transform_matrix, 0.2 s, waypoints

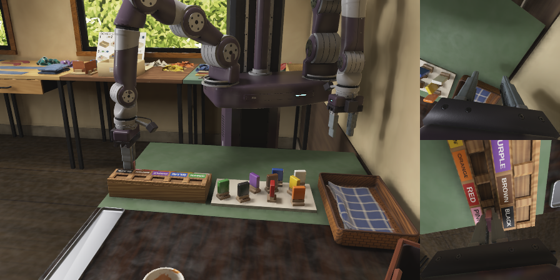R 197 -515 66, 0 -1 -100, 94 -35 0, 12. L 275 160 147, 0 0 -100, 6 100 0, 50. Base. Camera 1214 -479 525, -91 20 -36, 21 98 0
right matrix: 0.355 0.935 0.001 0.197 0.935 -0.355 -0.008 -0.515 -0.007 0.004 -1.000 0.066; gripper: 0.012
left matrix: -0.998 0.055 0.000 0.275 0.055 0.998 0.002 0.160 0.000 0.002 -1.000 0.147; gripper: 0.050
base: 0.000 0.000 0.000

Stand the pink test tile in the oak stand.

right matrix: 0.350 0.937 0.004 0.197 0.937 -0.350 -0.002 -0.514 0.000 0.005 -1.000 0.064; gripper: 0.009
left matrix: -0.998 0.055 0.000 0.276 0.055 0.998 0.001 0.161 0.000 0.001 -1.000 0.146
base: 0.001 0.000 0.000
